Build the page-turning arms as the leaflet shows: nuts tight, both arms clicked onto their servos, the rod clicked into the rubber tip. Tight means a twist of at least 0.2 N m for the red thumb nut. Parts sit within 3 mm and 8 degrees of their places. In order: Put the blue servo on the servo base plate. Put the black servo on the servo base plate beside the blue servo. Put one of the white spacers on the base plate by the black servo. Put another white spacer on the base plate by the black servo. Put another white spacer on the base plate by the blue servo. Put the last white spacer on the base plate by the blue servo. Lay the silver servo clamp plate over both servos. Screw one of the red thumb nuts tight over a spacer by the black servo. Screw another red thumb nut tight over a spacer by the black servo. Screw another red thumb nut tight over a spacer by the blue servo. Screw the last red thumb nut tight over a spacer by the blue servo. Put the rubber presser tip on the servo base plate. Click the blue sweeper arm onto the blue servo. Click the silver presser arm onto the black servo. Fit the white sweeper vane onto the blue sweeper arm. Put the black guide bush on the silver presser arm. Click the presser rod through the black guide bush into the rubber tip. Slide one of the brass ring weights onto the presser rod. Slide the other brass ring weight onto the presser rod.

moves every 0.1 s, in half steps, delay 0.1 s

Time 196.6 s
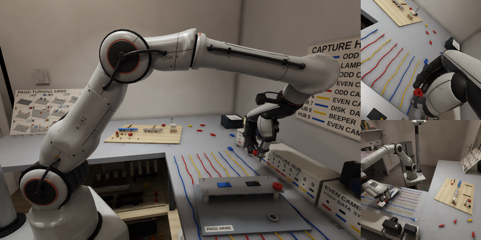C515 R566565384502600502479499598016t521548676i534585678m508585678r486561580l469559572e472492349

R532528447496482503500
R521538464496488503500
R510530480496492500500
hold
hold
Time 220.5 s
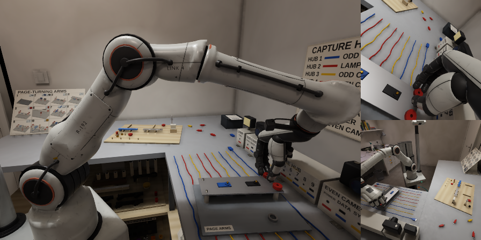C515 R570578374500600501493499600013t521550676i534583678m509585678r486558590l470556581e476495344

Rr500500496
Rr500501496l500501497
Rr499501496l500501497
hold
R498504499502520501500r500501496l500501497
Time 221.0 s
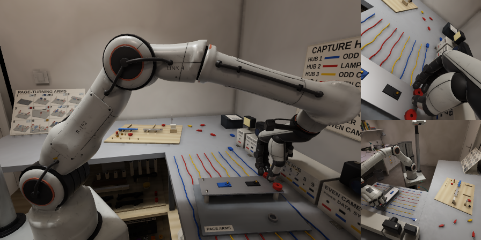C515 R570578373500600501494499600013t522550676i534583678m508585678r486558584l470558575e476495344

R498504499499558502500
R497504501500564500500
R498504499501536498500i496484494r499502498l500501499
Rt509530489
hold
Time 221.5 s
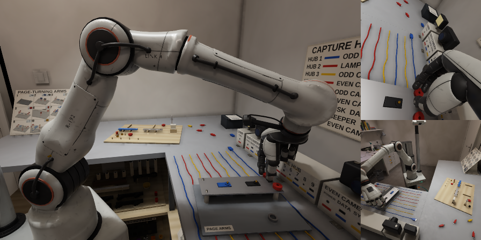C515 R569578374499600501528499596012t516550676i534581678m508586678r486560580l469559573e466488344

hold
R501504498500536500500
R501506498500570500500t511530488r500501499
R501506498500556500500
hold
